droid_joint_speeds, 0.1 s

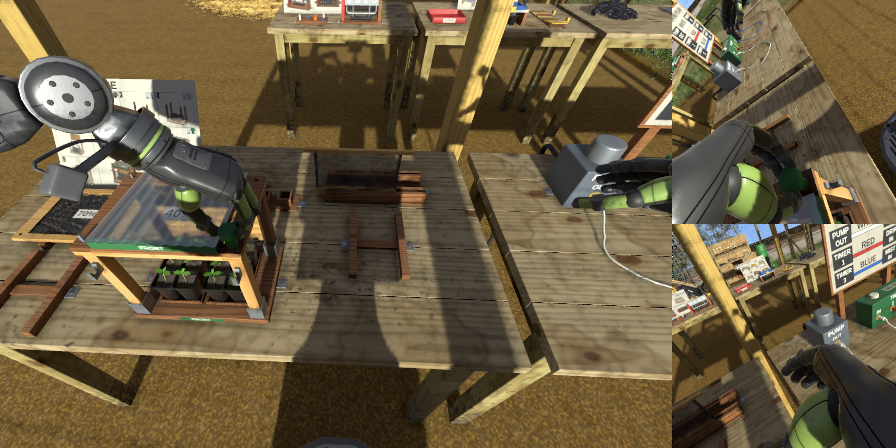R joints 112 101 -105 131 55 -44 108, 454 -359 316, 57 58 -58, 71 -70 0, 79, tips 15 0 124, 21 94 125, 4 94 125, -12 93 122, -28 95 107. L joints 113 63 -103 117 119 -61 -32, 390 174 274, 2 4 -100, -16 99 4, 20, tips 15 -28 124, 23 -65 125, 6 -62 124, -10 -43 56, -22 -42 51. Torso joints 462. Base. Head 2 48. Camera 100 3 609, 67 3 -74, 4 -100 0

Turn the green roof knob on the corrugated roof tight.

[0.00, 0.00, 0.00, 0.00, 0.00, 0.00, 0.00, 0.18, 0.000, 0.000, 0.000, 0.000, 0.000, 0.000, 0.000, 0.000, 0.000, 0.000, 0.000, 0.000, 0.000, 0.000, 0.000, -0.40, -0.54, 0.35, -0.75, 0.62, -1.09, -1.89, 0.94, 0.000, 0.000, 0.000, 0.000, 0.000, 0.000, 0.000, 0.000, 0.000, 0.000, 0.000, 0.000, 0.000, 0.000, 0.000, 0.000, 0.000, 0.000, 0.00, 0.00, 0.00]
